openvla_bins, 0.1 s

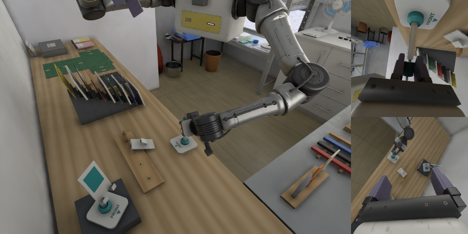R -135 -324 547, 46 88 9, -24 22 -94, 94. L 45 31 726, -31 1 95, -92 25 -30, 25. Camera 609, 1 -76 -65

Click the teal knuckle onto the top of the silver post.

128 128 128 128 128 128 255 128 129 130 128 128 128 33
